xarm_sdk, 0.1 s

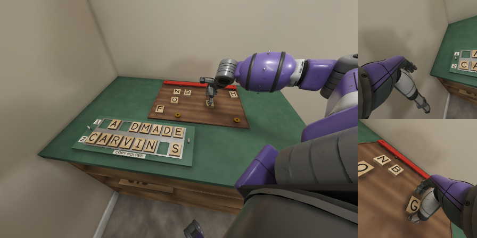R 440 -509 55, -1 1 -100, 71 -71 -1, 62, tips 15 8 124, 24 85 125, 6 86 126, -10 40 66. L 525 251 247, 0 0 -100, -100 0 0, 96, tips 15 12 123, 21 -106 124, 4 -106 125, -13 -107 122. Base. Head -40 47. Camera 152 -51 448, 52 -44 -73, -64 -76 0
right.set_servo_cartesian([440.3, -508.9, 54.6, -179.5, -0.1, 45.0])
right.set_gripper_position(552)
right.move_thumb(15.2, 7.8, 124.5)
right.move_index(24.1, 84.8, 125.3)
right.move_middle(6.5, 85.6, 125.6)
right.move_ring(-10.0, 40.0, 65.6)
left.set_servo_cartesian([525.2, 251.0, 247.2, 179.9, 0.0, -90.0])
left.set_gripper_position(850)
left.move_thumb(15.0, 12.0, 123.1)
left.move_index(21.1, -105.7, 124.2)
left.move_middle(4.0, -106.2, 125.3)
left.move_ring(-12.6, -106.9, 121.5)
base.move(0.0, 0.0, 0.0)
head.move(-40.1, 47.1)

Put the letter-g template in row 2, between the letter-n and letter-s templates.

right.set_servo_cartesian([439.4, -516.7, 49.5, -179.7, -0.1, 44.9])
right.set_gripper_position(557)
right.move_thumb(15.4, 8.0, 124.5)
right.move_middle(6.4, 85.8, 125.6)
right.move_ring(-9.9, 40.1, 65.4)
left.set_servo_cartesian([525.2, 251.1, 247.1, 179.9, 0.0, -90.0])
base.move(0.1, 0.1, 0.0)
